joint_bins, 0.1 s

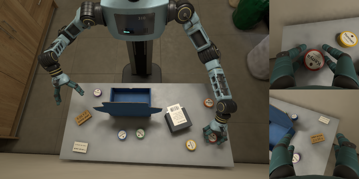R joints -12 48 29 127 69 -77 79, 467 -349 205, 64 30 -71, 42 -91 0, 112, tips 19 -66 131, 19 66 131, -19 66 131, -19 -66 131. L joints 29 39 -13 64 55 -50 68, 645 438 31, 66 -11 -74, -16 -99 0, 39, tips 19 28 130, 19 -27 130, -19 -33 131, -19 33 131. Torso joints 702. Base. Camera 716 70 966, -36 -9 -93, -5 100 -7

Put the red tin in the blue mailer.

128 128 128 128 128 128 128 255 128 128 128 128 128 128 128 128 128 128 128 128 128 128 128 128 128 128 128 94 128 134 129 128 119 130 128 119 129 128 137 129 128 128 128 128
